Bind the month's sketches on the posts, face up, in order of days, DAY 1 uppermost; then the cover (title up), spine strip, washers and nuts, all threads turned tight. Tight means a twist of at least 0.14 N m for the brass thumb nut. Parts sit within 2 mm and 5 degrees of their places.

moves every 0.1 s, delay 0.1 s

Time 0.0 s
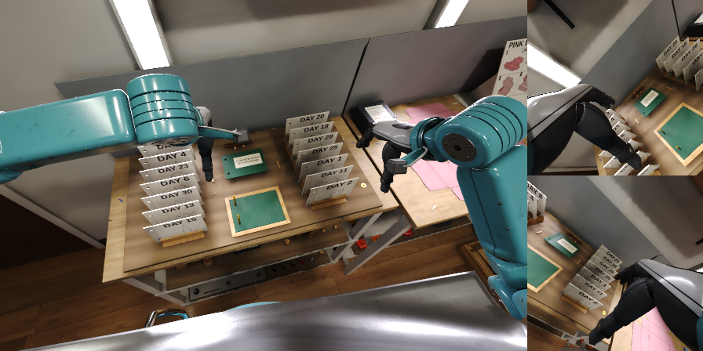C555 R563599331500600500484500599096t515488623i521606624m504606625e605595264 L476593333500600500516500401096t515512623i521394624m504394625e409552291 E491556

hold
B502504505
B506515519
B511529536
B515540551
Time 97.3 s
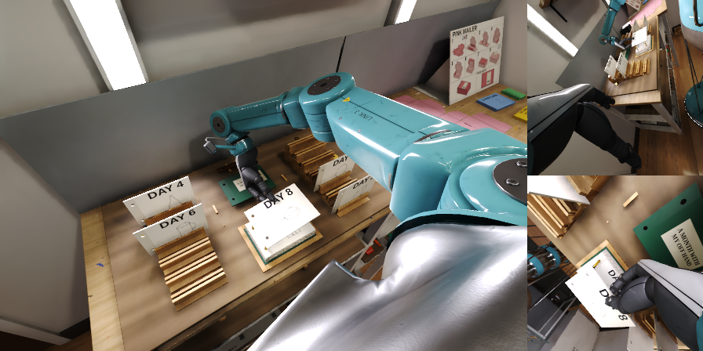C547 R510617343565509424495600508000t516543623i522556625m502554624e534554345 L393581233500600500469500405096t515512623i521394624m504394625e404532143 E458548

R499508500
R499507500501500500500
R500506500501500499500
R501506500501500499500
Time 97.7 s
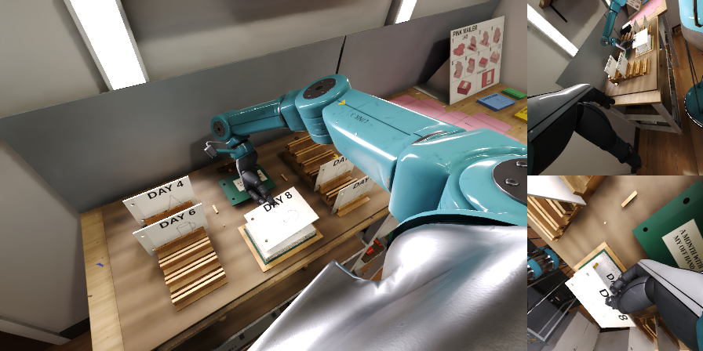C547 R509619342564510424495600509000t516543623i522556625m502554624e533555345 L393580233500600500469500405096t515512623i521394624m504394625e404532143 E458548

R500508500502500498500
R499509500503500497500
R499508500503500497500
R500507499503500497500
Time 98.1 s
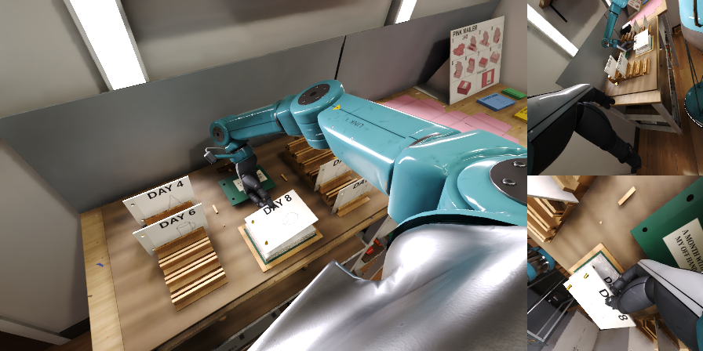C547 R509623342564510424499599512000t516543623i522556625m502554624e531557344 L393580233500600500469500405096t515512623i521394624m504394625e404532143 E458548

hold
hold
hold
R500500501503499502500t500509497i500495498m501496498
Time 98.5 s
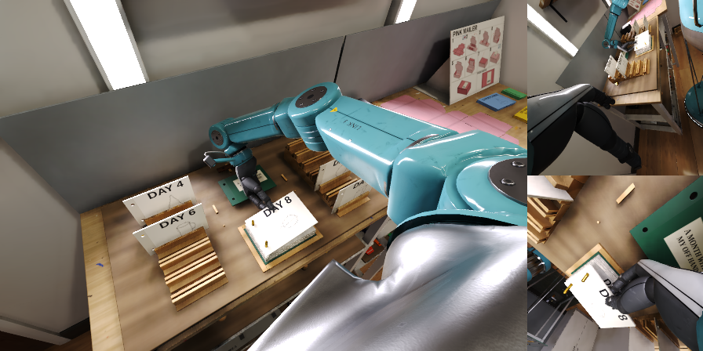C547 R509624342565510424501599514000t516543623i522556625m502554624e530558343 L393580233500600500469500405096t515512623i521394624m504394625e404532143 E458548

R500500500507499504500t499500500i500499500m500499500
R501499499511499506500t500499500i500501500m500501500
R502498499513498508500t500499500i500502500m500501500
R502498498515498509500t500499499i500503499m500502499
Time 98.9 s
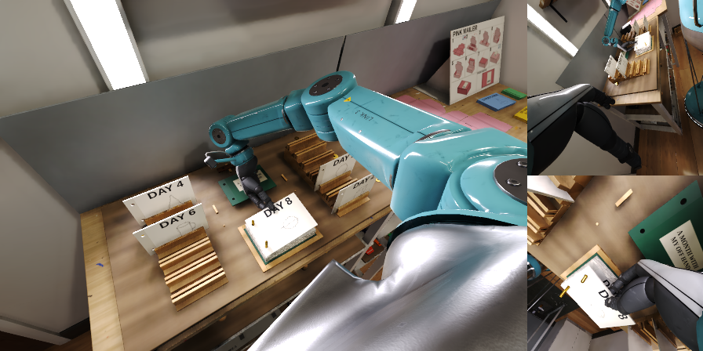C547 R510625342565523428494597525001t516540624i522557625m502556625e536554345 L393580233500600500469500405096t515512623i521394624m504394625e404532143 E458548

R501499498515499510500t500498499i500503500m500502499e529481506
R501500498515499512500t500493500i500503500m500505500
R502500498514499512500t499493501m501505501
R502501498513499512500
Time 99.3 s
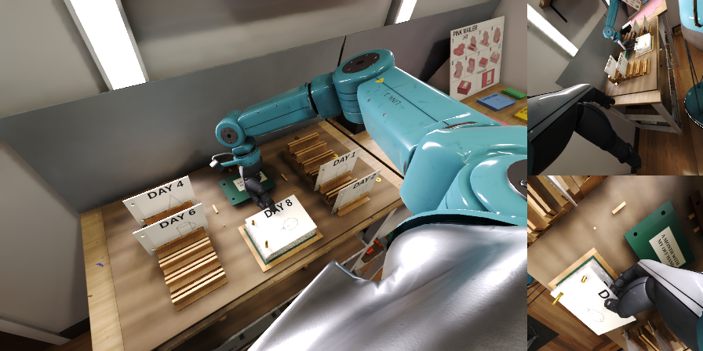C547 R510625342561549437478586546009t516536624i522560625m502560624e548546348 L393580233500600500469500405096t515512623i521394624m504394625e404532143 E458548

R502501500513500511500i499501500m501501500
R503501507511500509500m501500500
R505501516507500507500
R507499523504500504500
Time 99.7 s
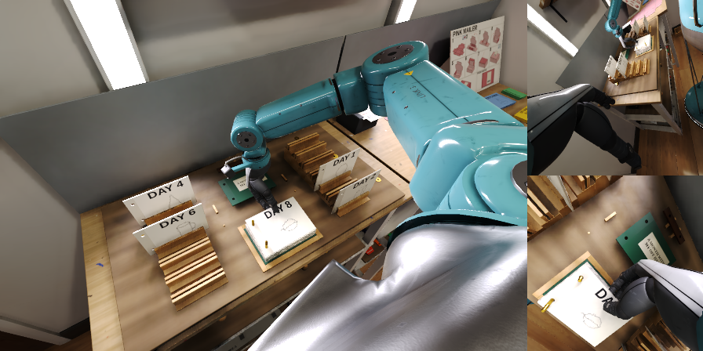C547 R511626344552568448465572560014t515533624i521561625m504562625e559543348 L393580233500600500469500405096t515512623i521394624m504394625e404532143 E458548

R507494526503500502500m500499500e506493500
R501482521501501501500
R494471511500502500500
R482466497501504500500
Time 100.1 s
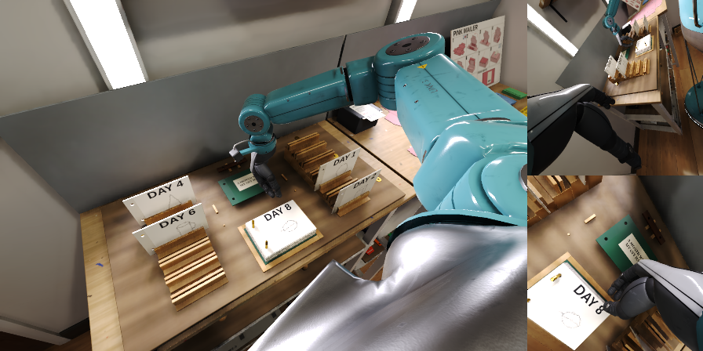C547 R512621353549571449464569562014t515533624i521561625m504561625e563540348 L393580233500600500469500405096t515512623i521394624m504394625e404532142 E458548

R469465486503504501500
R459465479506504502500
R455467476509503504500
R453469475511502505500e468482501
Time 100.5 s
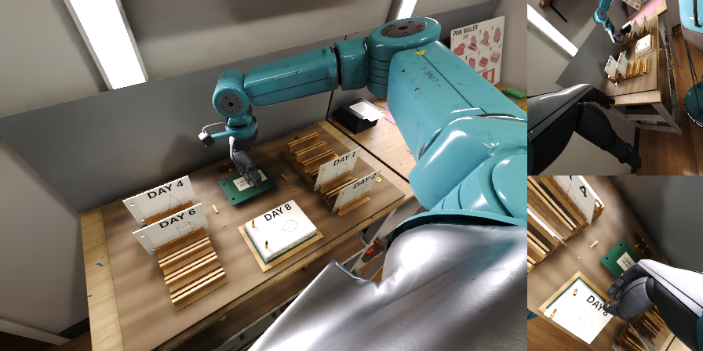C547 R498606347544576452466564569014t515533624i521561625m504561625e557535349 L393580233500600500469500405096t515512623i521394624m504394625e404532142 E458548

R452472474512502506500e464482499
R451482472514500508500e461486497
R450491469517498509500e456490494
R450499468519496510500e450494490
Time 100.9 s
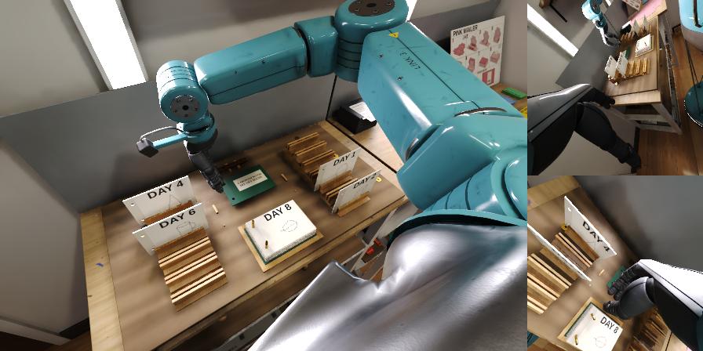C547 R477597336536588468461545580014t515533624i521561625m504561625e542528348 L393580233500600500469500405096t515512623i521394624m504394625e404532143 E458548

R452503468520495511500e447496485
R462510474520496511500
R473514481518497511500
R485519488513498508500
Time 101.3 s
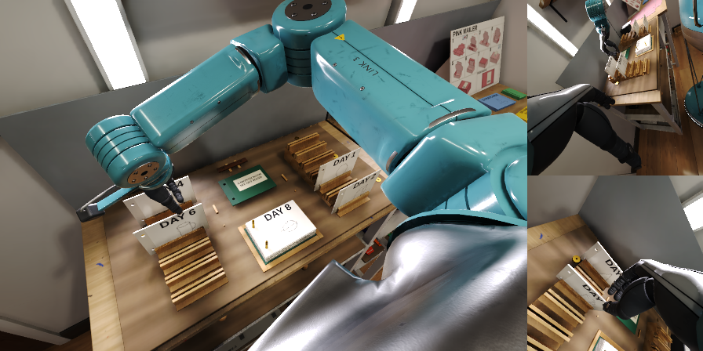C547 R458600325522598498451513586014t515533624i521561625m504561625e521527343 L393580233500600500469500405096t515512623i521394624m504394625e404532143 E458548

R493521493508498506500
R497517498504499503500
R500512500
R500506500
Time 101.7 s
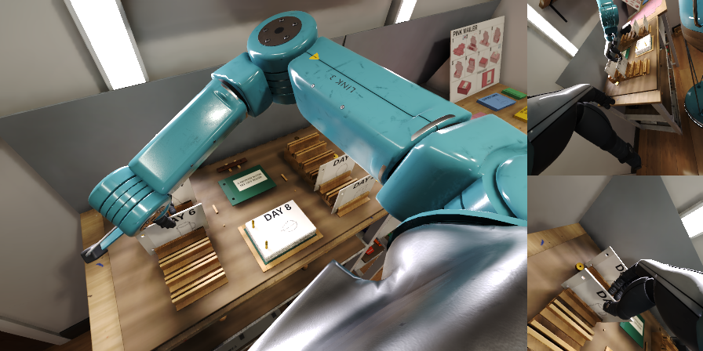C547 R454607322515598509449500586014t515533624i521561625m504561625e513532339 L393580233500600500469500405096t515512623i521394624m504394625e404532143 E458548

hold
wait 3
Rt501510499i501496500m500495500
hold
Rt501510498i500496500m500494499
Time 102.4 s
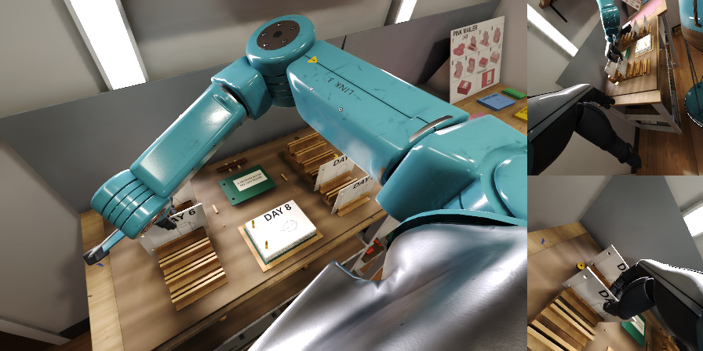C547 R454608322515598509449500586011t515534624i521561625m504560625e513533339 L393580233500600500469500405096t515512623i521394624m504394625e404532143 E458548

Rt501506499i499496500m500494499
Rt501507498i499495499m501493498
Rt501510497i500495499m501493497
Rt501514495i500494498m501491495
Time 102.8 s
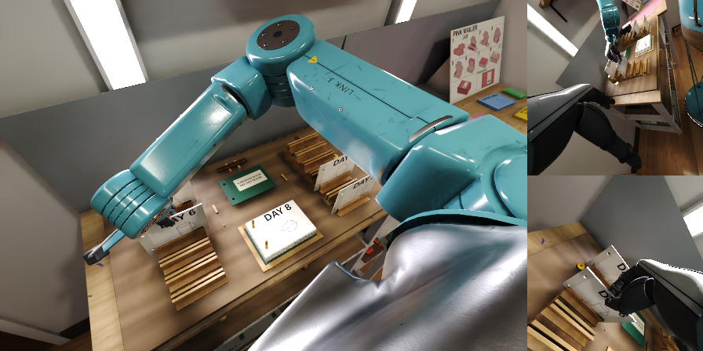C547 R454608322515598509449500586000t516541624i521556625m504555625e513533339 L393580233500600500469500405096t515512623i521394624m504394625e404532143 E458548

Rt501516493i500494498
Rt501517493i500493498
Rt501518492m500491495
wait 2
R500495500
R500487501
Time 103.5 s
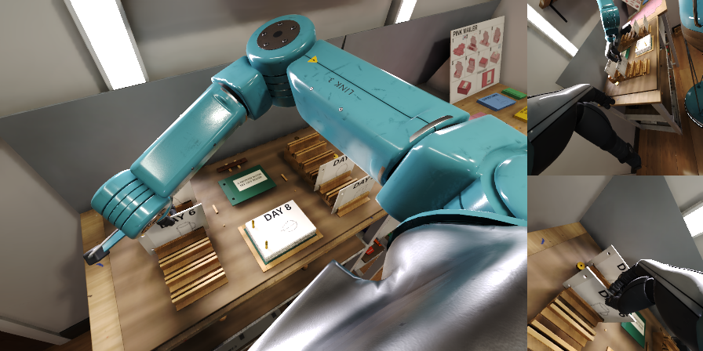C547 R454608322515598509449501586000t516542623i522555626m504555625e513533339 L393580233500600500469500405096t515512623i521394624m504394625e404532143 E458548

R501475504498500499500e507482502
R503464507495500497500e513476504
R504454510490501494500e520473506
R508451513486501491500t498504498i498495498e523476506
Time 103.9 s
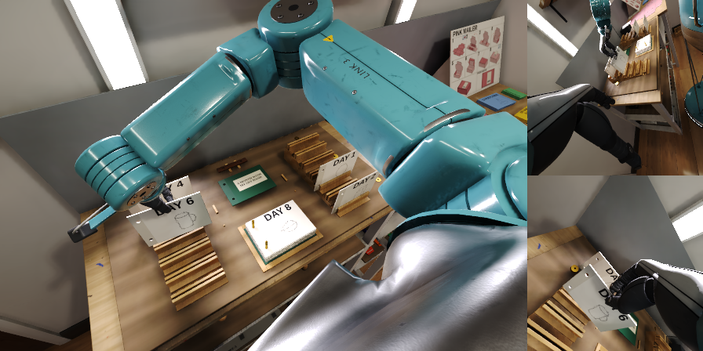C547 R455596324518598504449506586000t517543623i522556626m504554624e516526341 L393580233500600500469500405096t515512623i521394624m504394625e404532143 E458548

R517462516483500490500t498506498e528484508
R529479517482500489500t498508497i499495498
R541497518481500489500t499511496
R549509519480500488500t499515494
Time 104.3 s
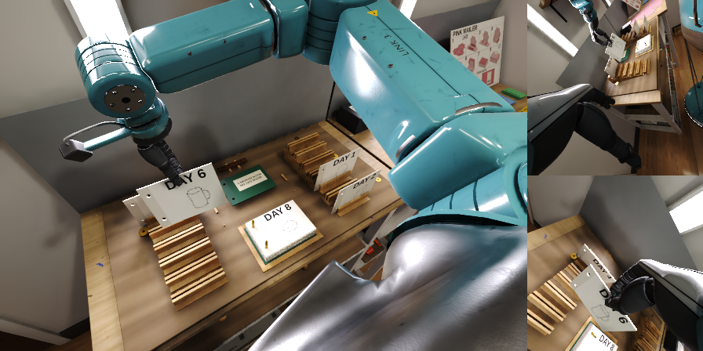C547 R465582330533592479452535581000t516541624i521556626m504552623e528520344 L393580233500600500469500405096t515512623i521394624m504394625e404532143 E458548

R552515519480500488500i499495498
R552517518480500488500
R548520516479500487500e528514503
R542523514479499487500
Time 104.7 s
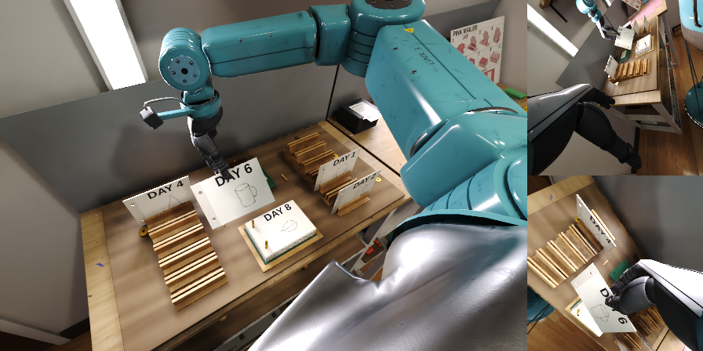C547 R488588337547575453461565565000t516542623i520557626m504552624e546527348 L393580233500600500469500405096t515512623i521394624m504394625e404532143 E458548

R533528511479499488500
R526534508478500488500
R522536507478500488500
R521536506479500488500
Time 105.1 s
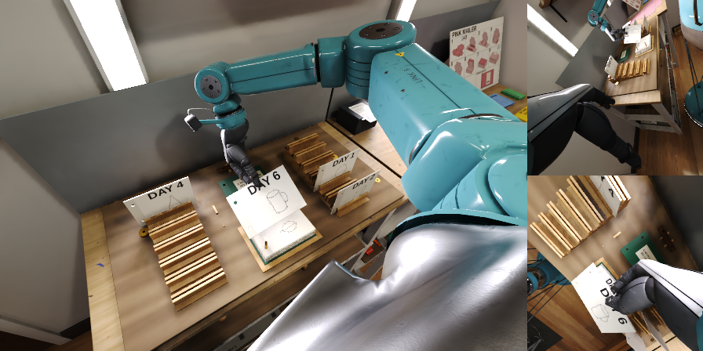C547 R502601341559546433475589539000t516542623i520557626m504552624e549536349 L393581233500600500469500405096t515512623i521394624m504394625e404532143 E458548

R517533505480500489500
R513530504482500490500
R507522502488500491500
R503514501493500494500
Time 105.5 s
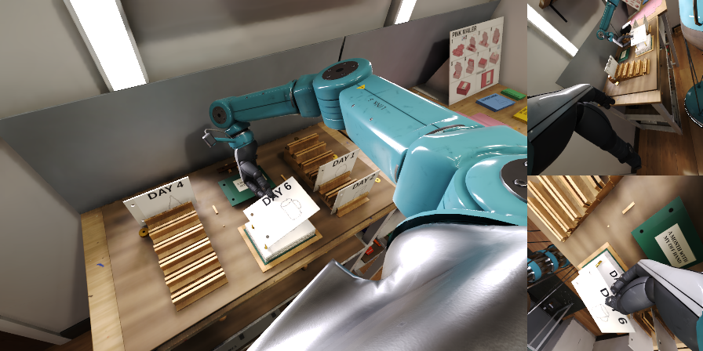C547 R509613343564515424491599512000t516542623i520557626m504552624e540549347 L393581233500600500469500405096t515512623i521394624m504394625e404532143 E458548

R500506500497500497500
hold
hold
hold
hold
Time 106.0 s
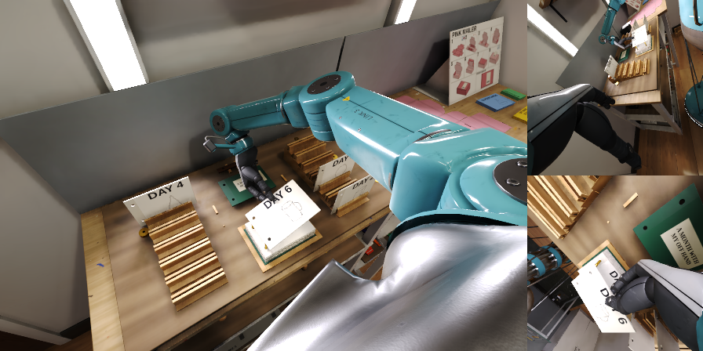C547 R509615343564509424495600508000t516542623i520557626m504552624e534554345 L393581233500600500469500405096t515512623i521394624m504394625e404532143 E458548

R500500500499500502500
R500501500498501503500
R501502500498503504500
R501503500497503504500
R500504500498502503500
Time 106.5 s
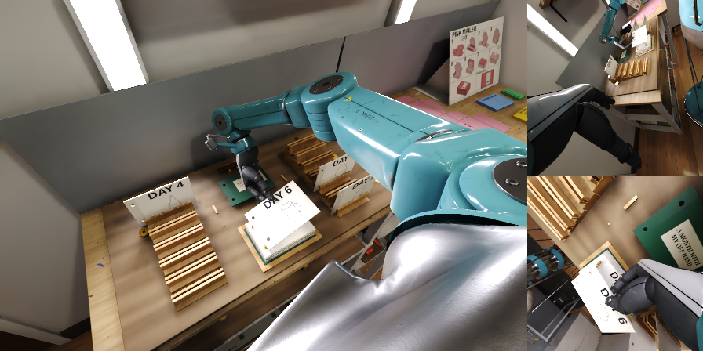C547 R509616343562510422491599506000t516542623i520557626m504552624e536554346 L393581233500600500469500405096t515512623i521394624m504394625e404532143 E458548

R499505500499501502500
R499506500
R500506500
R500506500
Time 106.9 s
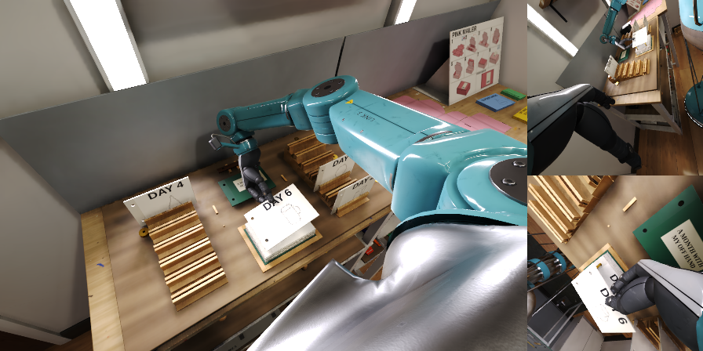C547 R509618343560510421488599504000t516542623i520557626m504552624e536556345 L393581233500600500469500405096t515512623i521394624m504394625e404532143 E458548

R500507500
R500508500e498502500
R501509500e498503501
R500508500e497504499
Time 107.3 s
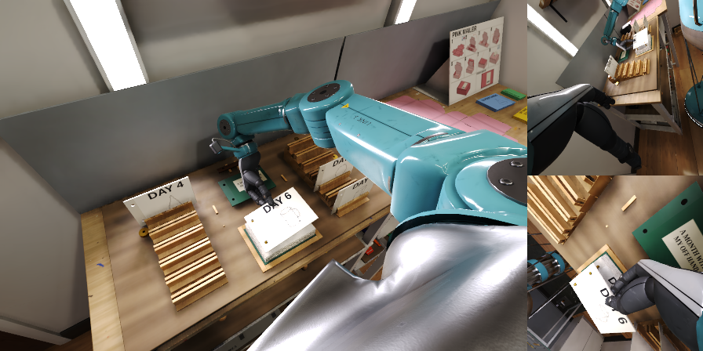C547 R509621342560510421488599504000t516542623i520557626m504553624e535557345 L393581233500600500469500405096t515512623i521394624m504394625e404532143 E458548

R500507500e496504498
R500505500
hold
R500500500
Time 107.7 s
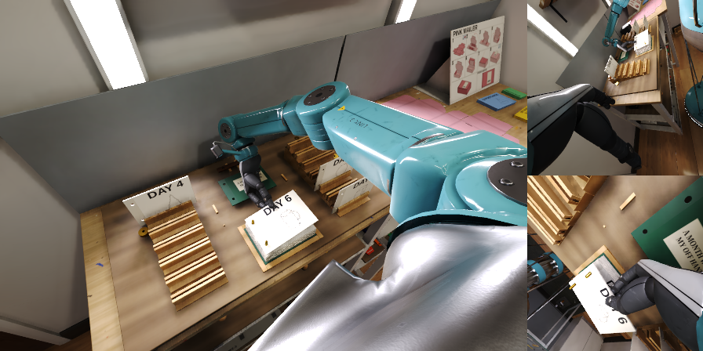C547 R509623342560510421488599504000t516543623i520557626m504553624e533558344 L393580233500600500469500405096t515512623i521394624m504394625e404532143 E458548

hold
Rt498502499i500495498m500495497
R500500500503500501500t499501500i500498500m500498499
R500499500507499501500t500499500i500501500m500501500
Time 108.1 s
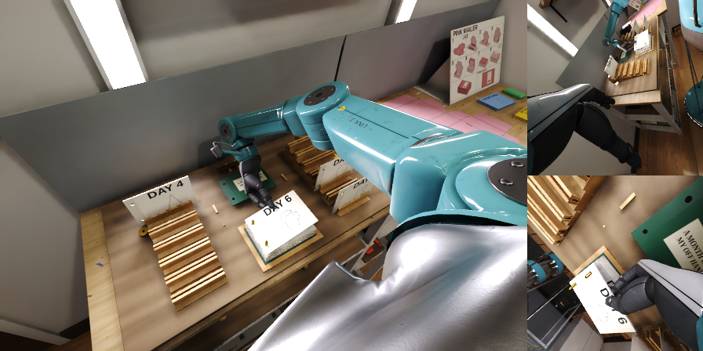C547 R509623342560510421488599504000t516542623i520557626m504553624e534558344 L393580233500600500469500405096t515512623i521394624m504394625e404532143 E458548

R501499499512498501500i500502500m500502500
R502500499517498501500t500499499i500503500m500502500
R501499498518498502500i500503500m500502499
R501499498518498503500t500495500i500504500m500504500
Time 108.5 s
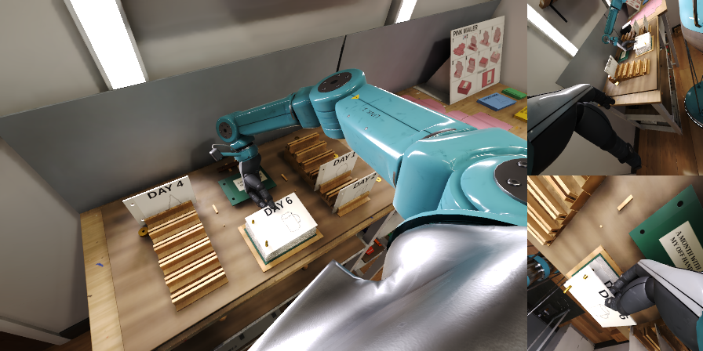C547 R510623342562524425486597520002t516540624i520558626m503556624e540552347 L393580233500600500469500405096t515512623i521394624m504394625e404532142 E458548

R501500498518498505500t499493501i500502500m501505501
R501500498517499507500i501501500
R502501498515499510500
R502501498514499512500e526488500
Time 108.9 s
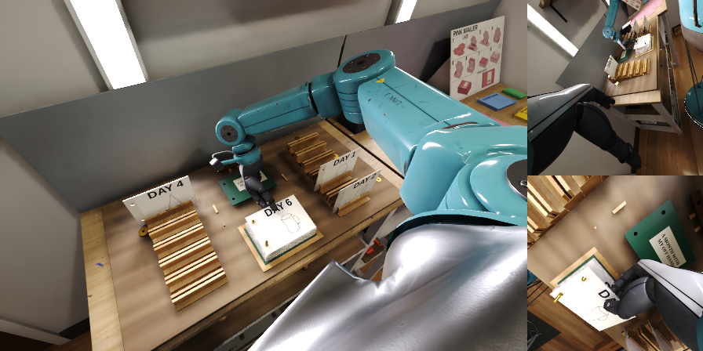C547 R510624342561547437479587545012t515534624i520562626m504561625e549546348 L393580233500600500469500405096t515512623i521394624m504394625e404532143 E458548

R502501501512500511500
R503501506510500510500
R505501515507500506500
R507500522504500503500
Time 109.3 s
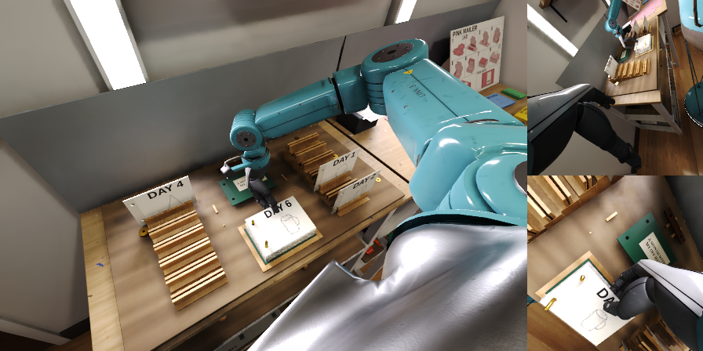C547 R511626343552568448465573559013t515533624i521561625m504561625e560542348 L393580233500600500469500405096t515512623i521394624m504394625e404532143 E458548

R506496525502500502500
R504490523502500501500
R497478515501501501500
R487467507499502501500
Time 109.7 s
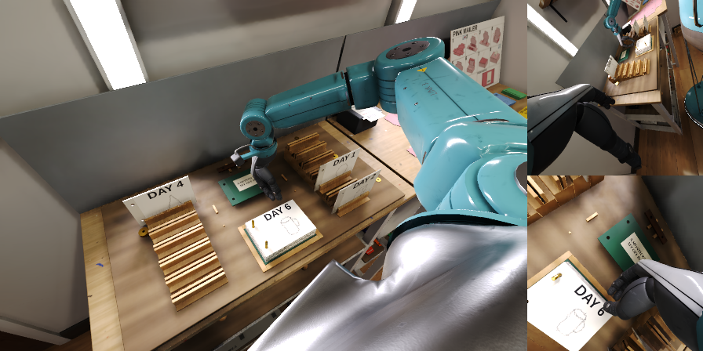C547 R513624353549572451463568563013t515533624i521561625m504561625e563541348 L393580233500600500469500405096t515512623i521394624m504394625e404532143 E458548

R471462502501503502500
R458463499504503503500e475483504
R451465498508502505500
R448467499510502506500
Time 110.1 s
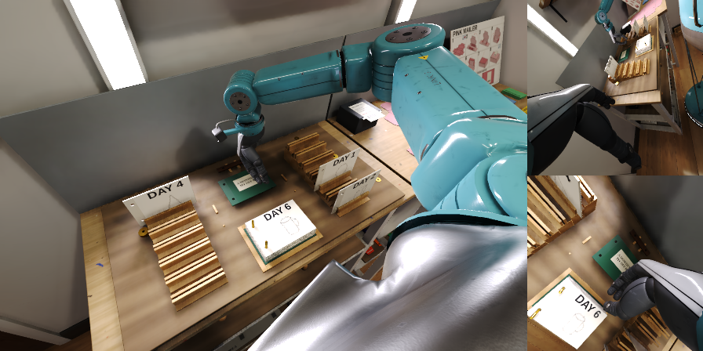C547 R502609354545575451463565566013t515533624i521561626m504561625e558536349 L393580233500600500469500405096t515512623i521394624m504394625e404532143 E458548

R447468498510502506500
R446470496511502506500
R445479489514500507500
R445488482516499508500e462489493
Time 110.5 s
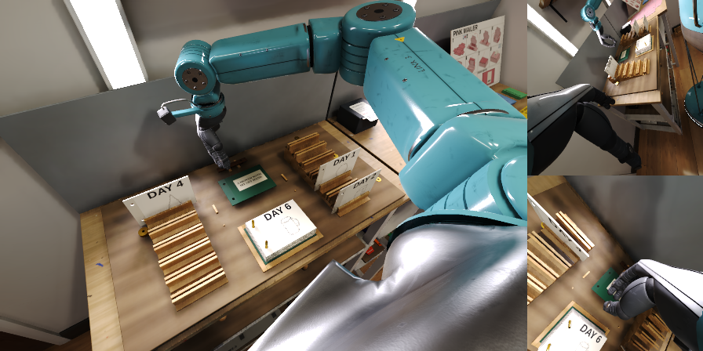C547 R478595354536585462460551576013t515533624i521561626m504561625e543529349 L393580233500600500469500405096t515512623i521394624m504394625e404532142 E458548

R446496475517498509500e459491490
R448502473519497509500e457495487
R456509475519497509500e460500486
R467516480517498509500
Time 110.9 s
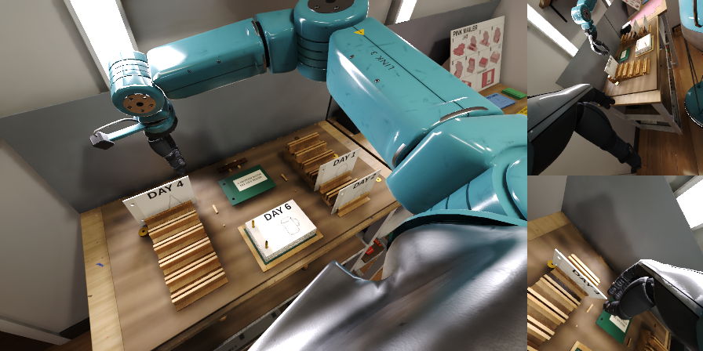C547 R455593345526596487453525585014t515533624i521561626m504561625e525526344 L393580233500600500469500405096t515512623i521394624m504394625e404532143 E458548

R481520488513498507500
R492522494509498505500
R497518498505499503500
R499512499
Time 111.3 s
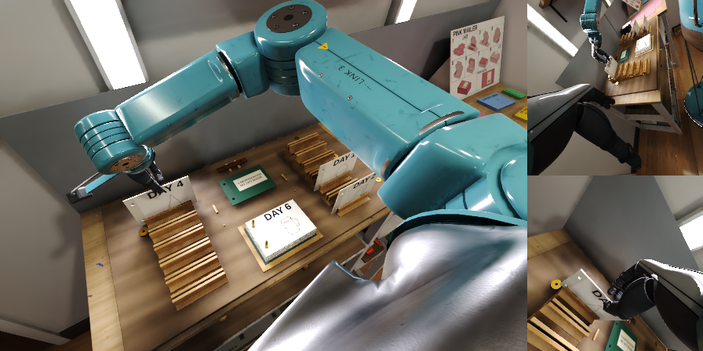C547 R445601340516598507449502586014t515533624i521561626m504561625e515530340 L393580233500600500469500405096t515512623i521394624m504394625e404532143 E458548

R500506500
hold
hold
hold
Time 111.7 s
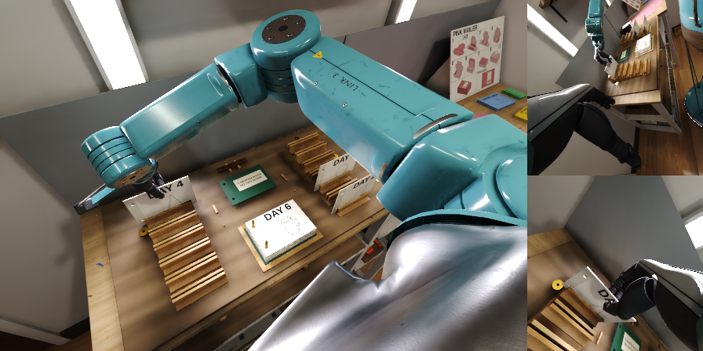C547 R444604340515598509448500586014t515533624i521561626m504561625e514532340 L393580233500600500469500405096t515512623i521394624m504394625e404532143 E458548

hold
Rt501509499i500496500m500494500
hold
Rt501509499i500495500m500494499
Rt501506499i500494499m500495499
Rt501508498i500494498m500493497
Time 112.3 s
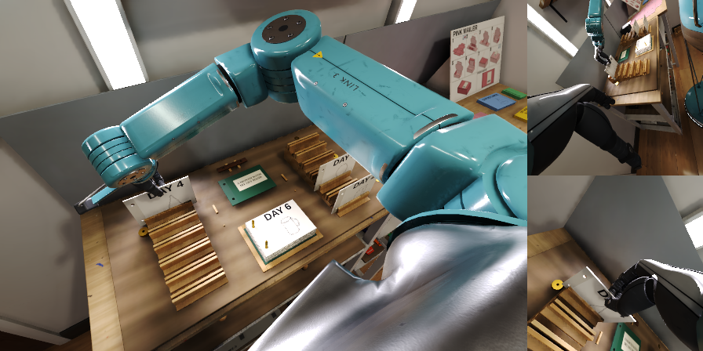C547 R444604340515598509448500586002t516540624i521558626m504556625e514532340 L393580233500600500469500405096t515512623i521394624m504394625e404532143 E458548

Rt501512496i500493497m500492496
Rt501514495i499491496m500491495
Rt501516494
Rt502517493i499492497m501491495
Rt502518492i499493498
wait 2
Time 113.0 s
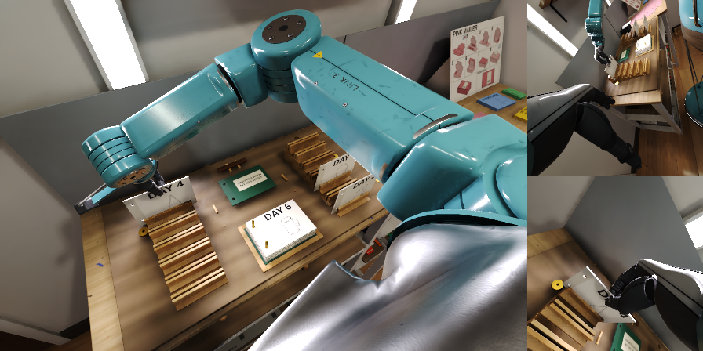C547 R444604340515598509448500586000t516542623i521555625m504555625e514532340 L393580233500600500469500405096t515512623i521394624m504394625e404532143 E458548

R500494500
R500486501
R501473503498501498500e505484501
R502461506494501496500e508477501
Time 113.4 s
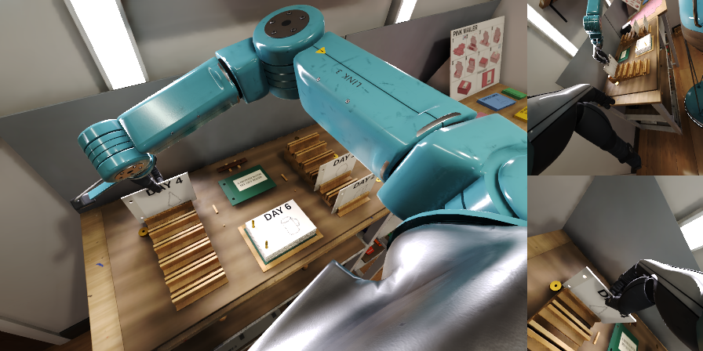C547 R444600340516598508448501586000t516542623i521555625m504555625e515530340 L393580233500600500469500405096t515512623i521394624m504394625e404532143 E458548

R505452511489501494500e513474502
R510451514485500492500
R522465512483500490500
R535482509482500489500
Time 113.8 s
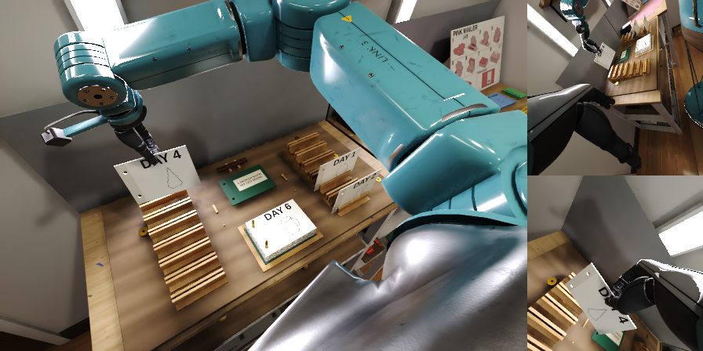C547 R448581344525596491450521584000t517543623i521556626m504553624e519520341 L393580233500600500469500405096t515512623i521394624m504394625e404532143 E458548

R547499506481500489500
R554510505481500489500
R558515504481500488500e536509510
R558516503481500488500
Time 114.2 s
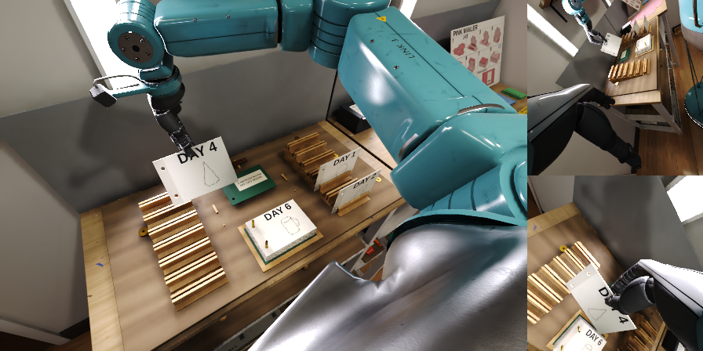C547 R470581346540585466456551574000t517543623i521556626m504553624e532522346 L393580233500600500469500405096t515512623i521394624m504394625e404532142 E458548

R554519502480500488500
R549524501479500488500
R540530500478500489500
R533537498477500489500
